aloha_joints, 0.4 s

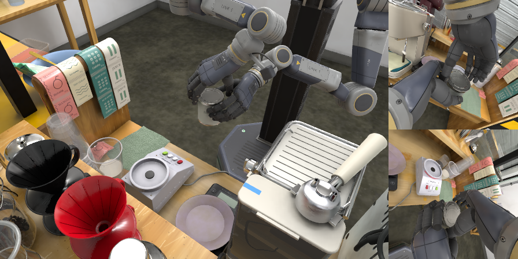R joints 4 89 -87 76 56 -115 98, 518 -61 218, -18 -18 -97, 77 -63 -2, 85, tips 14 -3 124, 21 97 125, 4 97 125, -13 97 121, -28 96 106. L joints 23 23 -74 107 -27 -58 119, 516 -61 195, 52 -73 -45, -83 -55 -7, 66, tips 14 -8 125, 20 -89 126, 3 -89 125, -13 -88 122, -28 -85 109. Torso joints 540. Camera 1044 254 706, -57 -41 -71, -58 81 0
[0.398, 0.395, -1.290, 1.862, -0.469, -1.020, 2.078, 0.69, 0.014, -0.008, 0.125, 0.020, -0.089, 0.126, 0.003, -0.089, 0.125, -0.013, -0.088, 0.122, -0.028, -0.085, 0.109, 0.078, 1.546, -1.517, 1.326, 0.976, -2.016, 1.704, 0.89, 0.014, -0.003, 0.124, 0.021, 0.097, 0.125, 0.004, 0.097, 0.125, -0.013, 0.097, 0.121, -0.028, 0.096, 0.106, 0.540]

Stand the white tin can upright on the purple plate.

[0.320, 0.438, -1.196, 1.728, -0.559, -1.051, 2.235, 0.54, 0.017, -0.044, 0.118, 0.020, -0.067, 0.124, 0.004, -0.077, 0.124, -0.013, -0.083, 0.122, -0.027, -0.086, 0.109, 0.315, 1.827, -1.599, 1.631, 1.239, -1.864, 1.629, 1.00, 0.015, -0.009, 0.124, 0.021, 0.102, 0.125, 0.004, 0.103, 0.125, -0.013, 0.103, 0.121, -0.027, 0.102, 0.103, 0.541]
